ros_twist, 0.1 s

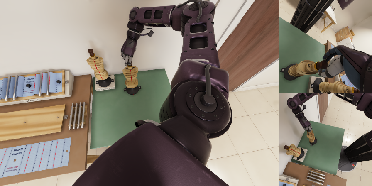R 427 -359 292, 16 8 -98, -41 91 0, 33, tips 13 16 105, 20 62 105, 5 62 105, -9 34 55, -18 33 50. Base. Head -49 61. Camera 94 -53 739, 32 -37 -87, -76 -65 0

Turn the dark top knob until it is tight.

twist: {linear: {x: -0.005, y: -0.001, z: -0.003}, angular: {x: -0.02, y: 0.03, z: -0.04}}
gripper: {position: 0.032}
thumb: {thumb_x: 0.000, thumb_y: 0.035, thumb_z: 0.001}
index: {index_x: 0.001, index_y: -0.017, index_z: 0.000}
middle: {middle_x: 0.000, middle_y: -0.026, middle_z: 0.000}
ring: {ring_x: 0.000, ring_y: 0.000, ring_z: 0.000}
little: {little_x: 0.000, little_y: 0.000, little_z: 0.000}
cmd_vel: {linear: {x: 0.000, y: 0.000}, angular: {z: 0.00}}
head: {pan: 0.00, tilt: 0.00}
